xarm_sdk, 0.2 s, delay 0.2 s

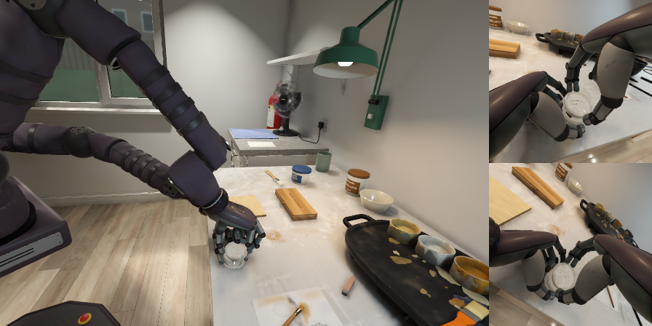R 414 -588 48, 0 -1 -100, 75 -66 1, 54, tips 15 6 140, 24 75 140, 6 75 141, -9 33 64, -22 33 57. L 414 -583 13, -52 -56 -64, -73 68 0, 31, tips 15 -9 140, 15 -71 140, 7 -38 66, -9 -36 58, -23 -36 52. Camera 31 -852 458, 78 51 -35, 56 -83 4
right.set_servo_cartesian([414.3, -588.3, 47.9, 179.5, 0.3, 49.0])
right.set_gripper_position(403)
right.move_thumb(15.2, 6.1, 139.8)
right.move_index(23.8, 75.4, 140.4)
right.move_middle(6.4, 75.0, 140.6)
right.move_ring(-9.0, 33.5, 64.2)
right.move_little(-22.2, 32.9, 57.4)
left.set_servo_cartesian([414.3, -582.6, 12.8, 179.8, -50.2, -132.8])
left.set_gripper_position(227)
left.move_thumb(15.5, -9.0, 139.8)
left.move_index(15.1, -71.1, 140.4)
left.move_middle(6.6, -37.9, 65.6)
left.move_ring(-9.3, -36.1, 57.5)
left.move_little(-23.4, -35.6, 51.8)

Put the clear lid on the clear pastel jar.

right.set_servo_cartesian([413.1, -584.7, 46.3, 179.5, 0.2, 49.4])
right.set_gripper_position(293)
right.move_thumb(15.1, 9.7, 139.4)
right.move_index(23.6, 73.6, 140.1)
right.move_middle(6.4, 72.8, 139.9)
right.move_little(-22.2, 32.4, 58.0)
left.set_servo_cartesian([414.5, -582.9, 12.0, 180.0, -50.2, -132.9])
left.set_gripper_position(112)
left.move_thumb(14.6, -28.1, 137.6)
left.move_index(16.2, -52.1, 135.3)
left.move_middle(6.6, -37.9, 65.5)
left.move_ring(-9.2, -35.3, 58.0)
left.move_little(-23.4, -35.6, 51.7)
